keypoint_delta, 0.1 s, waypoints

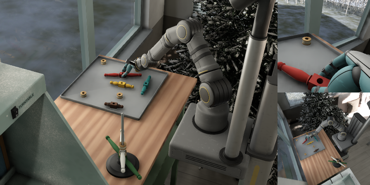R -55 1128 1649, -57 82 -3, -6 -1 100, 15, tips 13 26 104, 16 54 105, 3 54 105. Base. Camera 1149, 1 60 80, 100 -2 0

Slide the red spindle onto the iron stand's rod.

R500496501500501511501501483t503526489i501482493m500490496 B500500500
